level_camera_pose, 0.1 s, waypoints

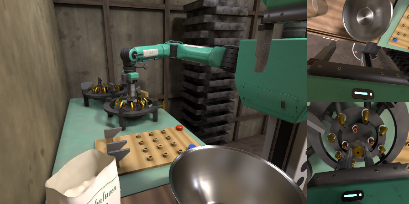R -125 268 936, 0 100 0, 55 0 -84, 26. L 227 42 282, 0 100 0, -40 0 92, 110. Base. Camera 420, 0 32 95, 100 0 0
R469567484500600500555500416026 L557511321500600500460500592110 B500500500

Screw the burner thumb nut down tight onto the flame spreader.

R469569484500600500554500416000
